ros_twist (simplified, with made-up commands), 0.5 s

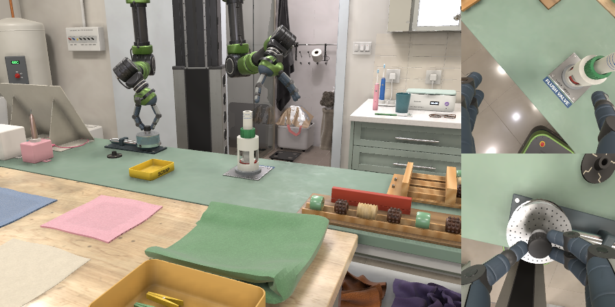R 382 -94 103, 1 0 -100, 7 -100 0, 23, tips 0 -20 145, 12 19 147, -12 19 146. L 487 434 239, 44 23 -87, 47 -88 0, 126, tips 0 75 145, 12 -74 147, -12 -74 147. Base. Camera 1931 543 465, -94 -18 -28, -18 98 -2

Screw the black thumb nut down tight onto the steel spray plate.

right_twist: {linear: {x: 0.000, y: 0.001, z: 0.000}, angular: {x: -0.01, y: 0.00, z: -0.73}}
right_gripper: {position: 0.004}
right_thumb: {thumb_x: 0.000, thumb_y: 0.016, thumb_z: -0.006}
right_index: {index_x: 0.000, index_y: -0.013, index_z: -0.006}
right_middle: {middle_x: 0.000, middle_y: -0.014, middle_z: -0.004}
left_twist: {linear: {x: 0.000, y: 0.000, z: 0.000}, angular: {x: 0.00, y: 0.00, z: 0.00}}
left_gripper: {position: 0.126}
left_thumb: {thumb_x: 0.000, thumb_y: 0.000, thumb_z: 0.000}
left_index: {index_x: 0.000, index_y: 0.000, index_z: 0.000}
left_middle: {middle_x: 0.000, middle_y: 0.000, middle_z: 0.000}
cmd_vel: {linear: {x: 0.000, y: 0.000}, angular: {z: 0.000}}
